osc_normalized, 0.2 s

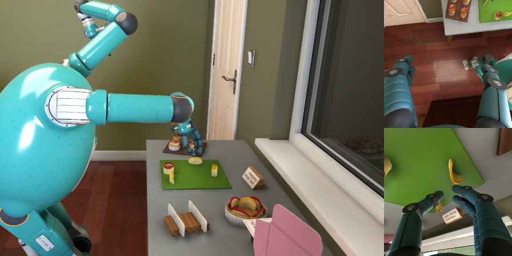R 560 -15 73, 32 -26 -91, 79 60 11, 16, tips 0 -18 146, 12 16 147, -12 16 147. L 244 429 415, 35 -14 -93, -38 -92 0, 126, tips 0 75 145, 12 -74 147, -12 -74 147. Base. Camera 15 -1357 634, 35 89 -30, 94 -35 5

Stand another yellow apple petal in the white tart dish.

[-0.009, 0.099, -0.006, -0.082, 0.063, 0.194, 0.73, 0.000, 0.000, 0.000, 0.000, 0.000, 0.000, 0.000, 0.000, 0.000, 0.000, 0.000, 0.000, 0.000, 0.000, 0.000, -1.00, 0.000, 0.000, 0.000, 0.000, 0.000, 0.000, 0.000, 0.000, 0.000, 0.000, 0.000, 0.000]
